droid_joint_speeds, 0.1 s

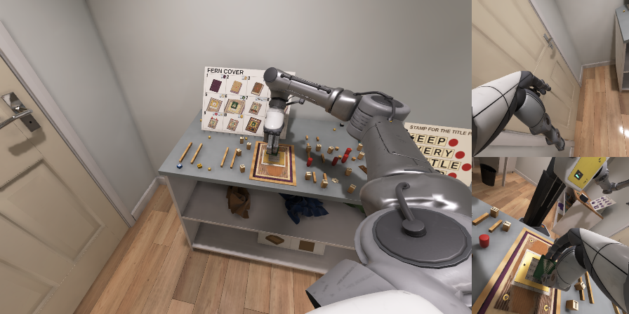R joints 58 69 -50 74 119 -108 -108, 575 -462 67, -3 -1 -100, -65 76 1, 37, tips 14 25 134, 25 74 135, 7 81 135, -11 45 62. L joints -13 84 50 132 90 -92 35, 424 498 302, 0 0 -100, -100 0 0, 104, tips 9 10 133, 25 -112 135, 7 -113 135, -11 -113 131. Torso joints 651. Base. Head -29 41. Camera 128 -41 538, 66 -36 -66, -48 -88 0

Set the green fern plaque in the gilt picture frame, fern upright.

[-0.05, -0.02, -0.22, 0.03, -0.05, 0.09, -0.33, 0.79, 0.000, 0.000, 0.000, 0.000, 0.000, 0.000, 0.000, 0.000, 0.000, 0.000, 0.000, 0.000, -0.05, -0.09, -0.05, 0.08, -0.10, 0.05, 0.00, 0.00, 0.000, 0.000, 0.000, 0.000, 0.000, 0.000, 0.000, 0.000, 0.000, 0.000, 0.000, 0.000, 0.050, 0.000, 0.000, 0.00, 0.00, 0.00]
